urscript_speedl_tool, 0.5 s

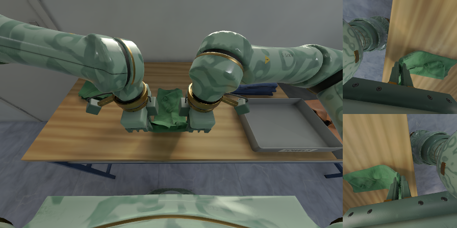R 56 314 174, -9 100 4, 0 4 -100, 8. L -69 313 176, 10 99 4, -1 -4 100, 7. Base. Head 0 55. Camera 472, 0 82 57, 100 0 0

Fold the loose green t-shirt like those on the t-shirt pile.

speedl(in_tool([-0.006, -0.119, -0.026, -0.01, -0.03, 0.00]), a=5) # right
rq_move(237) # right
speedl(in_tool([0.000, 0.118, -0.027, 0.00, -0.02, 0.00]), a=5) # left
rq_move(238) # left
set_base([0.000, 0.000, 0.000])
set_head([0.00, 0.00])
